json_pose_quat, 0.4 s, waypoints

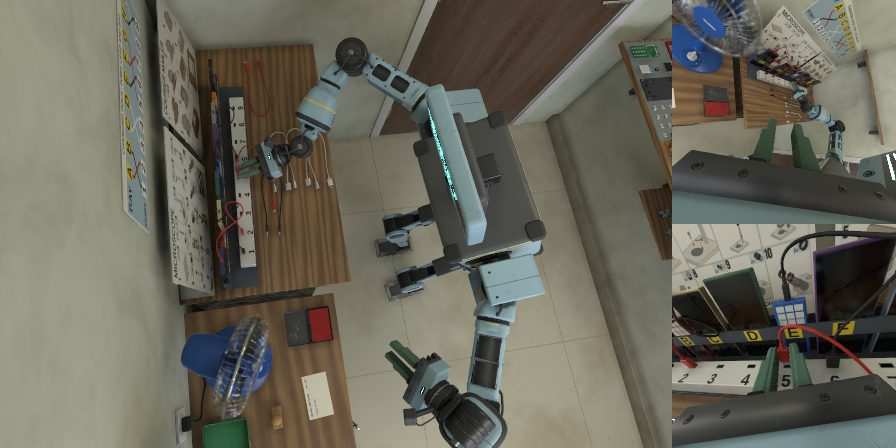R 687 -274 75, 95 11 -30, 12 -99 0, 16. L 430 345 430, 39 -75 -53, -35 -66 67, 22. Base. Camera 669 304 1436, -17 -25 -95, -97 22 11
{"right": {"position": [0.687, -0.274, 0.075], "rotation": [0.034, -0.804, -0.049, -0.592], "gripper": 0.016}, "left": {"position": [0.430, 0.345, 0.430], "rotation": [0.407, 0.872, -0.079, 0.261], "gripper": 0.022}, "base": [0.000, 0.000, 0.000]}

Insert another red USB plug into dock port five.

{"right": {"position": [0.687, -0.275, 0.066], "rotation": [0.035, -0.799, -0.048, -0.598], "gripper": 0.000}}
